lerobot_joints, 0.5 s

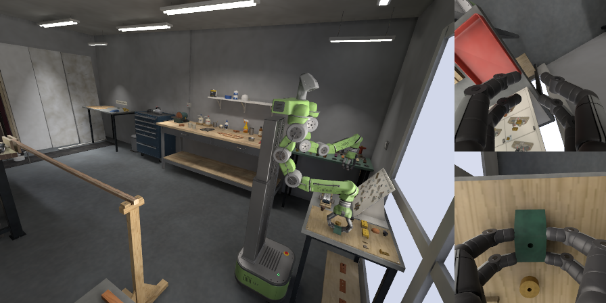R joints -3 -22 44 79 123 127 -44, 419 -234 12, 0 -21 -98, -100 1 0, 33, tips 18 -24 131, 18 25 130, -18 25 130, -18 -24 130. L joints 38 -3 71 45 117 151 -43, 441 475 176, 0 0 -100, 54 84 0, 26, tips 18 21 146, 18 -21 147, -18 -21 147, -18 21 147. Torso joints 835. Base. Camera 278 -1432 766, -44 84 -32, 87 49 8
{"right_j1.pos": -2.6, "right_j2.pos": -22.2, "right_j3.pos": 43.8, "right_j4.pos": 79.4, "right_j5.pos": 123.0, "right_j6.pos": 126.5, "right_j7.pos": -44.1, "right_grip.pos": 26, "right_thumb_x.pos": 18.1, "right_thumb_y.pos": -24.0, "right_thumb_z.pos": 130.9, "right_index_x.pos": 18.4, "right_index_y.pos": 24.9, "right_index_z.pos": 130.4, "right_middle_x.pos": -18.4, "right_middle_y.pos": 24.8, "right_middle_z.pos": 129.6, "right_ring_x.pos": -18.4, "right_ring_y.pos": -24.1, "right_ring_z.pos": 129.6, "left_j1.pos": 37.7, "left_j2.pos": -3.0, "left_j3.pos": 71.3, "left_j4.pos": 45.5, "left_j5.pos": 117.4, "left_j6.pos": 151.0, "left_j7.pos": -43.3, "left_grip.pos": 20, "left_thumb_x.pos": 18.4, "left_thumb_y.pos": 21.0, "left_thumb_z.pos": 146.3, "left_index_x.pos": 18.4, "left_index_y.pos": -20.6, "left_index_z.pos": 146.7, "left_middle_x.pos": -18.4, "left_middle_y.pos": -20.6, "left_middle_z.pos": 146.7, "left_ring_x.pos": -18.4, "left_ring_y.pos": 20.6, "left_ring_z.pos": 146.7, "t1.pos": 834.9, "forward.pos": 0.0, "left.pos": 0.0, "turn_left.pos": 0.0}

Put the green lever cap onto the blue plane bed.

{"right_j1.pos": -14.1, "right_j2.pos": -26.1, "right_j3.pos": 50.9, "right_j4.pos": 82.1, "right_j5.pos": 116.2, "right_j6.pos": 140.0, "right_j7.pos": -42.3, "right_grip.pos": 14, "right_thumb_x.pos": 18.3, "right_thumb_y.pos": -10.6, "right_thumb_z.pos": 124.2, "right_index_x.pos": 18.4, "right_index_y.pos": 3.7, "right_index_z.pos": 119.7, "right_middle_x.pos": -18.4, "right_middle_y.pos": 4.6, "right_middle_z.pos": 120.4, "right_ring_x.pos": -18.4, "right_ring_y.pos": -5.5, "right_ring_z.pos": 120.6, "left_j1.pos": 37.7, "left_j2.pos": -3.0, "left_j3.pos": 71.2, "left_j4.pos": 45.5, "left_j5.pos": 117.5, "left_j6.pos": 151.0, "left_j7.pos": -43.3, "left_grip.pos": 20, "left_thumb_x.pos": 18.4, "left_thumb_y.pos": 21.1, "left_thumb_z.pos": 146.3, "left_index_x.pos": 18.4, "left_index_y.pos": -21.0, "left_index_z.pos": 146.8, "left_middle_x.pos": -18.4, "left_middle_y.pos": -21.0, "left_middle_z.pos": 146.8, "left_ring_x.pos": -18.4, "left_ring_y.pos": 20.9, "left_ring_z.pos": 146.8, "t1.pos": 835.1, "forward.pos": -0.1, "left.pos": 0.0, "turn_left.pos": 0.0}
